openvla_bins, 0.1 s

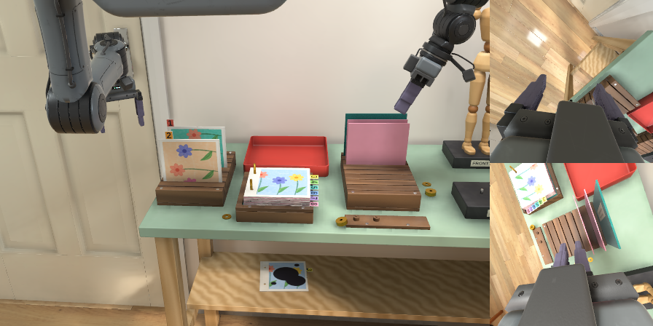R 372 -134 1153, -42 81 40, 29 -29 91, 16. L -333 -106 1316, 4 90 43, 92 -20 34, 94. Base. Camera 599, -4 -90 -43

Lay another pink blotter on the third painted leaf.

134 132 138 133 122 115 43 128 128 128 128 128 128 255 128 128 128
